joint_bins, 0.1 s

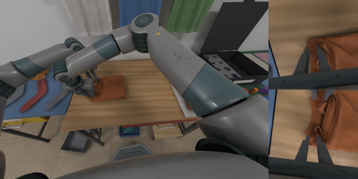R joints 99 -13 -106 91 -94 76 -72, 509 204 35, 22 -2 -97, -5 -100 1, 22. L joints 78 37 -78 97 80 -91 -125, 646 196 33, 5 -5 -100, -5 -100 5, 22. Torso joints 598. Base. Camera 130 -10 536, 60 -10 -79, -17 -99 0

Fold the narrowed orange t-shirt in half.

127 127 128 127 126 126 129 45 128 130 127 129 126 128 127 44 128 128 128 128
